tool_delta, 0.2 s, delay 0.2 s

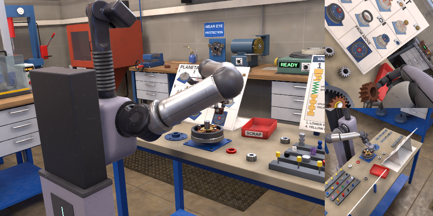R 213 338 1266, 0 100 -1, 67 1 74, 15, tips 13 21 104, 13 59 105, 5 38 53, -8 36 47. Base. Camera 1268, -2 24 97, 100 6 0

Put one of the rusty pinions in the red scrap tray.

R438586523499500500486t501513496i501486496m500500500r500501499 B500500500
